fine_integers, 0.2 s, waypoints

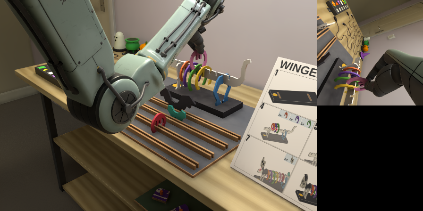R 588 382 208, 54 24 -81, -11 97 21, 0, tips 18 45 148, 23 63 150, 8 54 76, -14 52 68. Base. Camera 108 -402 464, 36 82 -44, 91 -41 -1
58754,38195,20842,-611,25430,3181,0,1818,4533,14815,2260,6261,15043,836,5404,7585,-1354,5200,6752,0,0,0

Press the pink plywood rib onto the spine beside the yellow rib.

63679,38179,18342,-1898,25443,3630,0,2459,7828,13352,2843,2985,13396,839,5327,7650,-1352,5118,6783,40,-1,2
